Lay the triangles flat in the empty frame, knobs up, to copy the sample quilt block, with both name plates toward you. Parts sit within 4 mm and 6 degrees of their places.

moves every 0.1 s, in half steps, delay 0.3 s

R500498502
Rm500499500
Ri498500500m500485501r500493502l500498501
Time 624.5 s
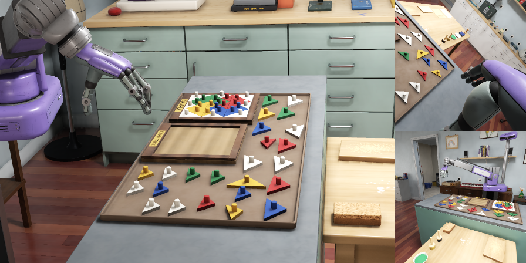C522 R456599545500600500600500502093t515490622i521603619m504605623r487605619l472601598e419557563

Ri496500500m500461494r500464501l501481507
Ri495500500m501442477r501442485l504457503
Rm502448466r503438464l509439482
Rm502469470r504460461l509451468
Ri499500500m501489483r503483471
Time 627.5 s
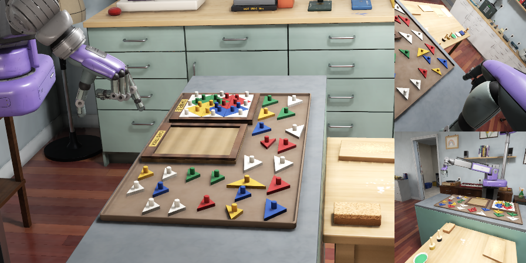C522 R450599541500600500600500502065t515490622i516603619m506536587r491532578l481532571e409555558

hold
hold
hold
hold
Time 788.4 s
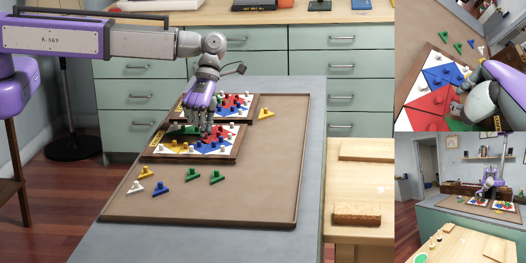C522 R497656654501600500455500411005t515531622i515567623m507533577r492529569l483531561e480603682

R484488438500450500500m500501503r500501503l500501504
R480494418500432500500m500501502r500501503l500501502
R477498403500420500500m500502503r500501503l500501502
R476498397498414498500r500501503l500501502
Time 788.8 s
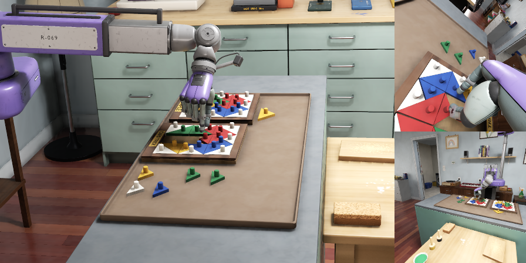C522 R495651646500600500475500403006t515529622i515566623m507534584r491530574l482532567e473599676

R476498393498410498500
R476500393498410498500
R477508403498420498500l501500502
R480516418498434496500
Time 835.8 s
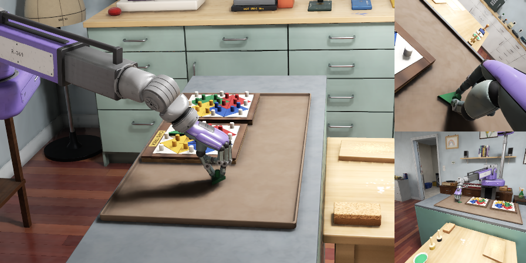C522 R502661601500600500600500493000t515539623i516563622m506537587r492532578l482532570e453608613

R498486502i501494499m500498496r500499496l502499496
R498474502t500506498m500498496r500499496l501499496
R497460506500504500500m500498496r500499496
R492450515500512500500m500498496r500499496l501500497
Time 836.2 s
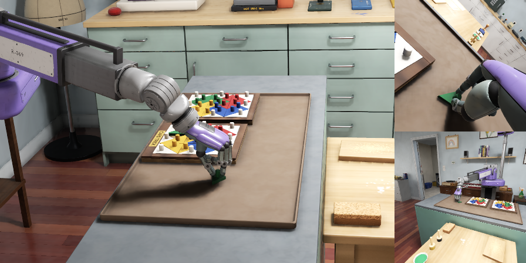C522 R502661601500600500600500493000t515540621i516563622m506536584r492531575l483531566e453607614

R484452537500528500500t501507498i501493499m500499496r500499496l501500497
R476462560500548500500m500499496r500499496
R463480587502570500500m501499496r500499496l500500498
R455492610506586501500t501509497m501499496r500500496
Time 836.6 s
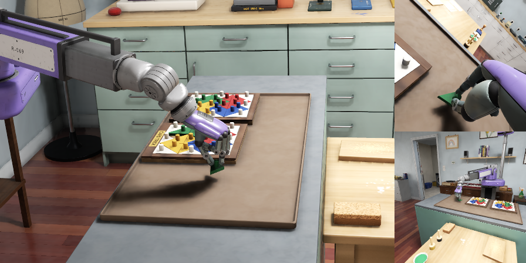C522 R501652603500600500599500486000t515540622i516563622m506534581r492529571l483531562e451599620

R452498620510594501500m500499496
R450498622512598503500
R450500620516598506500t500508497m500500497r500500497
R450500620517598508500
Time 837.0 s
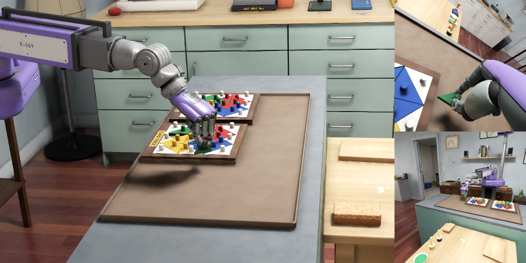C522 R493649623501600504578502438000t516539622i516562622m507533577r492529567l483530559e445596650

R455500608519590510500
R461500589519574512500
R471504568515556511500
R481510548509538509500
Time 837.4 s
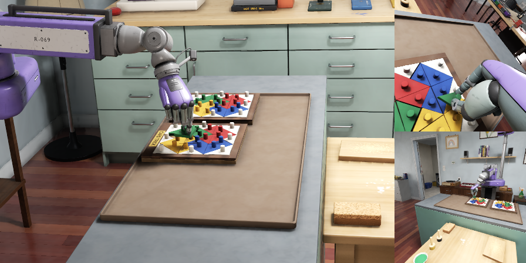C522 R482649648504599513519512403000t515539622i516562622m507533573r492529566l483531559e447594674

R489522527505522507500
R495532514504510504500
R498524504
R498508500
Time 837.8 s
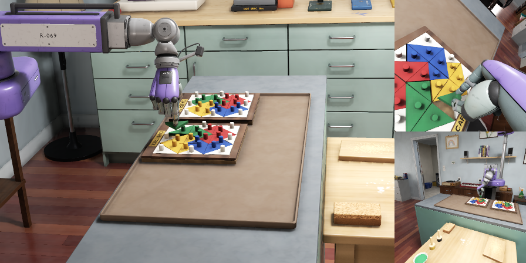C522 R477650661505598519481520404000t515539622i516562622m507533573r492529566l483530559e451595681

Rt502508497r499501498
hold
hold
R500500498502506502500
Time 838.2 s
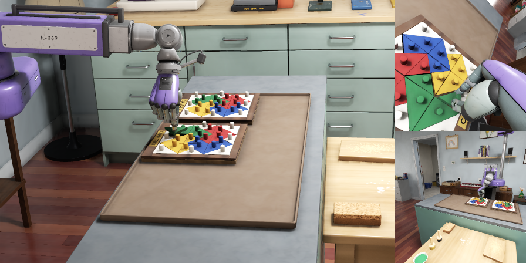C522 R476654662504598520479521405000t515539622i516562622m507533573r492529566l483530559e451597681

R502502498502512502500
R502506498500510502500
R500508498
R498508498
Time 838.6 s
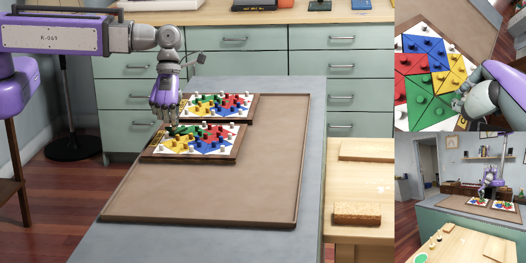C522 R476655662504598521476521405000t516539622i516562622m507533573r492529566l483530559e453598681

R498506498
R498504498
R498502496
R498500500490500503500
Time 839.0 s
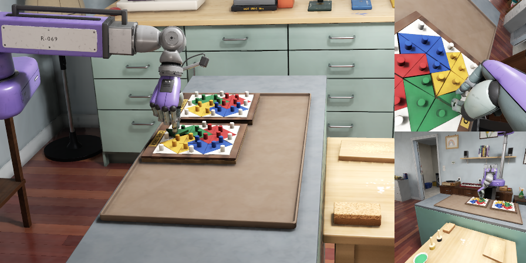C522 R477656662504598520473521406000t516539622i516562622m507533573r492529566l483530559e453599681

R499502506478500504500
R501504508471500505500
R501506508473500505500
R501506506483500504500
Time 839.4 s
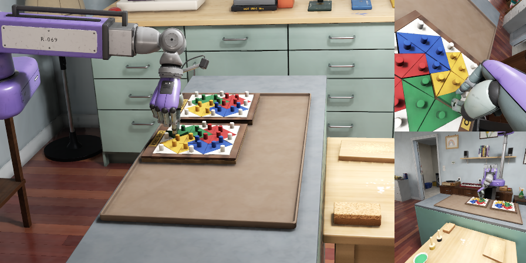C522 R476657662503599515473515405000t516539622i516562622m507533573r492529566l483530559e454601684

R500504504
R498502500
hold
hold
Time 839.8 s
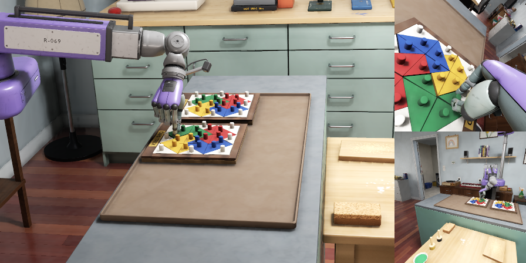C522 R477658663500600500472500404000t516539622i516562622m507533573r492529566l483530559e456605691

R500498500t501506498i500496499
Rt500502499i500498500r500500499l501500500
R498498498t500499500i500501500r500500501l501500500
Rr499500500l500500501
Ri500501500r500500499l500500501
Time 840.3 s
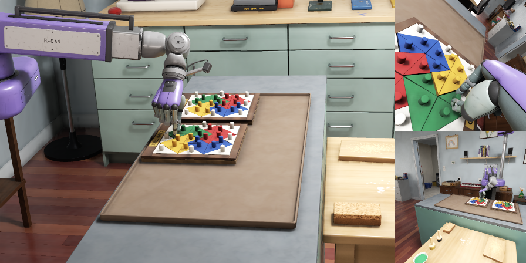C522 R477659663500600500472500404000t516539622i516562622m507533573r492529566l483530559e456605691

Rt500499500i500501500r500500499
R500496500t500497500i499503501
R500490500t500492500i499506501m500500504r500500503l500500502
R498476500t500492500i499504501m500502508r500501507l501500505
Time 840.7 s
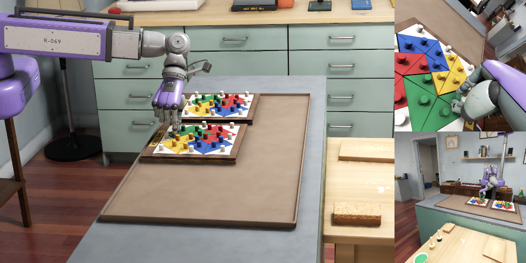C522 R477658663500600500472500404000t515538622i516563622m507533573r492529566l482530559e456605690

R498462502i500502500m500500507l500501508
R504456518i500499500m500501506r499501506l500501506
R510454539500498500500i500498500m499501503r499500504
R518450568m499501503r499501503l500501502
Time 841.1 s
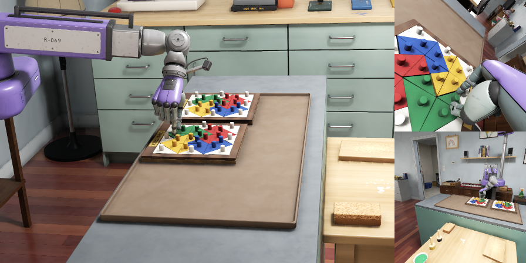C522 R477655663500600500472500404006t515531622i515568623m507534578r492530571l483530562e456601691

R524448587500498500500m499502504r500501503l500501502
R525450593500496500500m500501503l500501502
R522454585m500501503l500501503
R514466560
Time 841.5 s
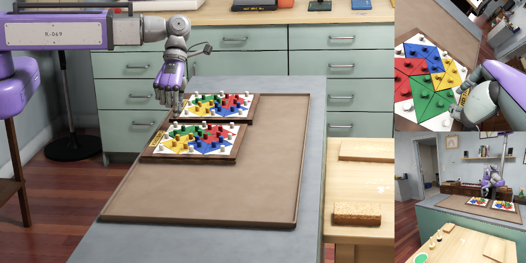C522 R479645674500600500473500404007t515529622i515566623m506535583r491531576l482531567e459593702

R508478537502498500500l500500502
R504490517
R502496504
hold
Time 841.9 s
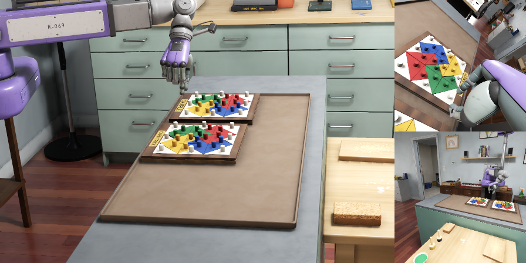C522 R483636690500600499475499403007t515529622i515566623m506536587r491531578l482532570e462586713

hold
hold
hold
R498500496
hold
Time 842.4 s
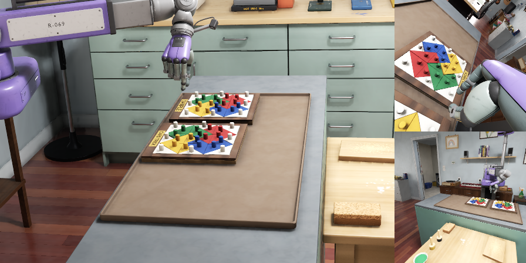C522 R484636691500600500476500403007t515529622i515566623m506536587r491531578l482532570e462586714

hold
R498498498
hold
hold
hold
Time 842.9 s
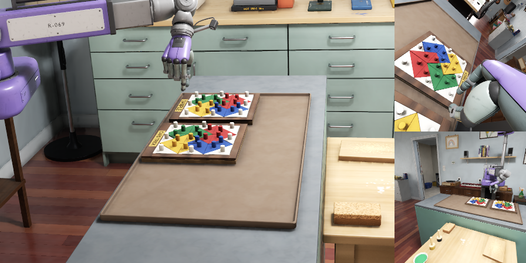C522 R484636691500600500476500403007t515529622i515566623m506536587r491531578l482532570e462586714

hold
hold
hold
hold
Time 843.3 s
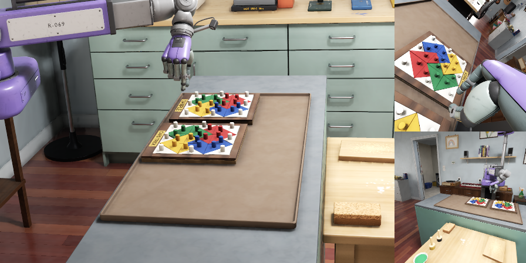C522 R484636691500600500476500403007t515529622i515566623m506536587r491531578l482532570e462586713

hold
hold
hold
hold
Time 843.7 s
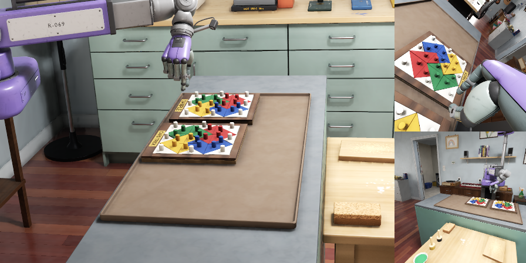C522 R484636691500600500476500403007t515529622i515566623m506536587r491531578l482532570e462586713

done
